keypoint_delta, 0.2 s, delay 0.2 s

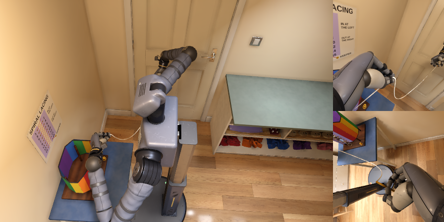R 44 1254 1185, 29 48 -83, -76 64 10, 0, tips 18 37 106, 19 52 108, 7 44 67, -10 41 61, -21 40 54. L -234 1151 710, 50 54 68, 72 19 -67, 0, tips 15 -40 125, 22 -49 125, 3 -48 125, -12 -47 122, -27 -49 110. Base. Camera 1600, 6 79 61, 100 -7 0

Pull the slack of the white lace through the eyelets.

R386489409531527535522530532t500502499i501496497m500500498r500501498l500501498 L487405457529458502524457509t501484495i499508497m500503499r500500500l500499500 B500500500
